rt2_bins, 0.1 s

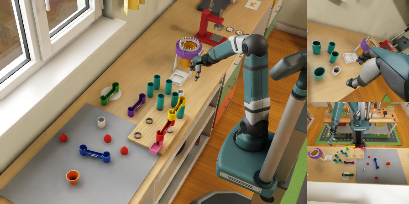R 458 -321 198, 11 9 -99, 61 -79 -1, 66, tips 16 6 124, 21 87 125, 4 88 126. Base. Camera -41 1265 1573, 30 -65 -70, -89 -46 5

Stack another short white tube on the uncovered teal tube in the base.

0 128 128 128 128 128 128 79 128 128 128 128 128 128 128 128 128 141 128 121
